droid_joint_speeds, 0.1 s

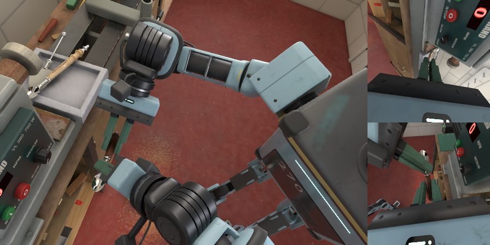R joints 70 56 -8 122 83 -93 172, 491 -300 309, 56 44 -70, 73 -66 17, 15. L joints 132 -7 -96 73 -86 36 -61, 524 -265 307, 31 -73 -61, 38 -49 79, 5. Torso joints 427. Camera 556 -113 798, -40 -30 -87, -84 50 22

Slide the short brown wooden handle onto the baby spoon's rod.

[0.08, -0.18, 0.03, -0.04, -0.11, -0.16, 0.00, 1.00, 0.02, 0.00, 0.02, -0.01, 0.01, 0.02, -0.01, 1.00, -0.008]
